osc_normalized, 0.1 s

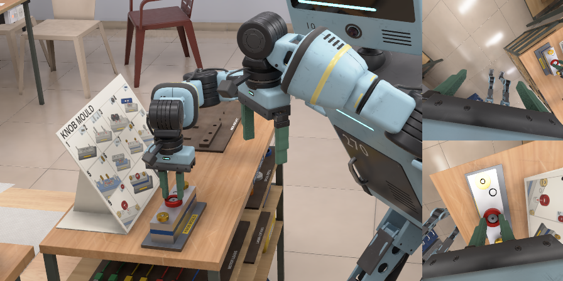R 554 -181 93, 0 -1 -100, 75 -66 1, 27. L 508 200 365, 0 0 -100, 0 -100 0, 110. Base. Camera 1074 1230 920, -37 -83 -42, -90 43 -5

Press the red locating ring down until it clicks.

[0.000, 0.000, -0.006, 0.000, 0.000, 0.000, 0.51, 0.000, 0.000, 0.000, 0.000, 0.000, 0.000, -1.00, 0.000, 0.000, 0.000]
